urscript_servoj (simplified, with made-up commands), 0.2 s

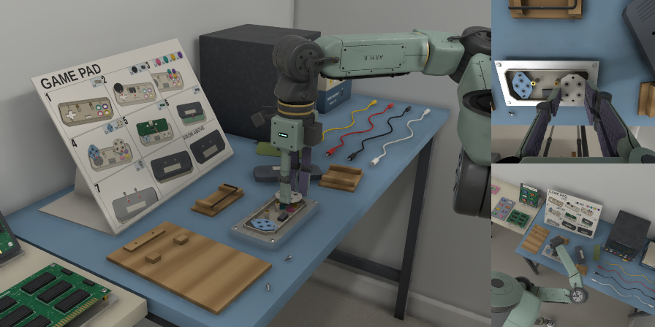R joints 76 103 -77 130 -71 91 53, 572 -52 52, 0 0 -100, 4 -100 0, 37. Torso joints 571. Base. Camera 152 703 487, 52 -75 -41, -82 -57 0
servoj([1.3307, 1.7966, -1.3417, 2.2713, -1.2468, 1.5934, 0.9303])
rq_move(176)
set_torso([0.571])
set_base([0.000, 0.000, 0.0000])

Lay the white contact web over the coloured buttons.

servoj([1.3306, 1.7919, -1.3511, 2.2749, -1.2562, 1.5883, 0.9309])
rq_move(185)
